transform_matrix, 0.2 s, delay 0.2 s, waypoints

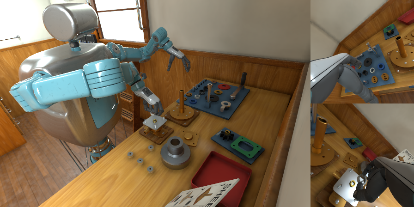R 396 5 957, 0 0 -100, 92 -39 -1, 15, tips 17 26 107, 17 67 108, 6 44 67. L 441 356 1041, 0 0 -100, -100 0 0, 96, tips 15 12 123, 21 -106 124, 4 -106 125. Base. Camera 630 -548 1397, -31 78 -54, 95 31 -9
right matrix: 0.388 0.922 -0.004 0.396 0.922 -0.388 0.004 0.005 0.002 -0.005 -1.000 0.957; gripper: 0.015; thumb: 0.017 0.026 0.107; index: 0.017 0.067 0.108; middle: 0.006 0.044 0.067
left matrix: -0.001 -1.000 0.002 0.441 -1.000 0.001 0.000 0.356 0.000 -0.002 -1.000 1.041; gripper: 0.096; thumb: 0.015 0.012 0.123; index: 0.021 -0.106 0.124; middle: 0.004 -0.106 0.125
base: 0.000 0.000 0.000

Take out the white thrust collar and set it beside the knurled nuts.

right matrix: 0.384 0.923 -0.003 0.398 0.923 -0.384 0.002 -0.016 0.001 -0.003 -1.000 0.962; gripper: 0.012; thumb: 0.017 0.027 0.106; index: 0.017 0.064 0.107; middle: 0.006 0.044 0.068
left matrix: -0.001 -1.000 0.000 0.441 -1.000 0.001 0.000 0.356 0.000 0.000 -1.000 1.041
